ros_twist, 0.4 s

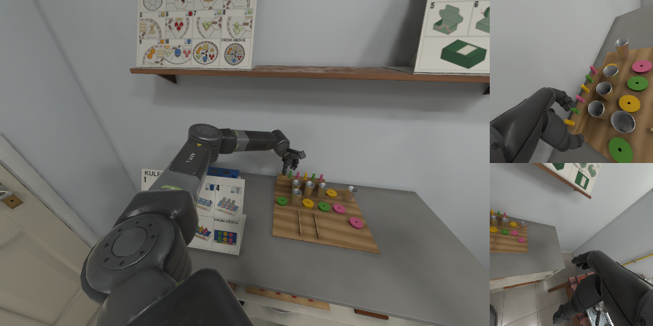R 352 -234 587, 0 0 -100, 100 0 0, 96, tips 15 -12 123, 21 106 124, 4 106 125, -13 107 122, -28 104 102. L 623 422 164, 0 0 -100, -100 -6 0, 55, tips 15 -12 125, 24 -82 125, 7 -82 126, -10 -40 66, -21 -39 60. Base. Head 50 35. Camera 48 69 665, 52 63 -58, 77 -64 0

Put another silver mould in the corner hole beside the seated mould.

right_twist: {linear: {x: 0.000, y: -0.002, z: 0.000}, angular: {x: 0.00, y: 0.00, z: 0.00}}
right_gripper: {position: 0.096}
right_thumb: {thumb_x: 0.000, thumb_y: 0.000, thumb_z: 0.000}
right_index: {index_x: 0.000, index_y: 0.000, index_z: 0.000}
right_middle: {middle_x: 0.000, middle_y: 0.000, middle_z: 0.000}
right_ring: {ring_x: 0.000, ring_y: 0.000, ring_z: 0.000}
right_little: {little_x: 0.000, little_y: 0.000, little_z: 0.000}
left_twist: {linear: {x: 0.056, y: -0.084, z: -0.032}, angular: {x: 0.01, y: 0.02, z: -0.30}}
left_gripper: {position: 0.055}
left_thumb: {thumb_x: 0.000, thumb_y: 0.000, thumb_z: 0.000}
left_index: {index_x: 0.000, index_y: 0.000, index_z: 0.000}
left_middle: {middle_x: 0.000, middle_y: 0.000, middle_z: 0.000}
left_ring: {ring_x: 0.000, ring_y: 0.000, ring_z: 0.000}
left_little: {little_x: 0.000, little_y: 0.000, little_z: 0.000}
cmd_vel: {linear: {x: 0.000, y: 0.000}, angular: {z: 0.000}}
head: {pan: 0.00, tilt: 0.00}
